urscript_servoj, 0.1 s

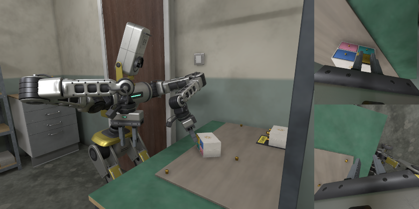R joints 136 65 -124 123 110 -88 115, 349 -270 154, 0 0 -100, -89 -45 0, 36. L joints 104 20 -108 110 80 -90 -47, 427 88 67, 31 29 -91, -69 73 0, 22. Torso joints 298. Base. Camera 844 -687 434, -63 75 -21, 77 64 -3
servoj([2.3774, 1.1316, -2.1637, 2.1381, 1.9208, -1.5373, 2.0091]) # right
rq_move(171) # right
servoj([1.8169, 0.3407, -1.8802, 1.9205, 1.3923, -1.5736, -0.8167]) # left
rq_move(204) # left
set_torso([0.298])
set_base([0.000, 0.000, 0.0000])

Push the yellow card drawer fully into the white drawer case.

servoj([1.8166, 0.3489, -1.8822, 1.9166, 1.3886, -1.5705, -0.8285]) # left
